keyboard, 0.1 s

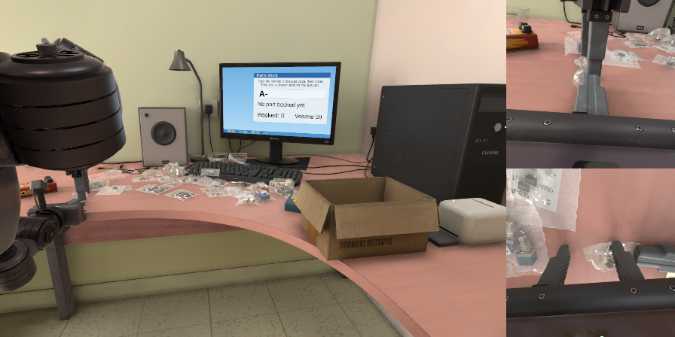R -510 304 805, 1 100 1, 35 1 -94, 53. L -496 309 739, -16 7 98, 99 0 17, 0. Camera 321, 0 26 96, 100 -1 0

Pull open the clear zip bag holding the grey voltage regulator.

R> x1
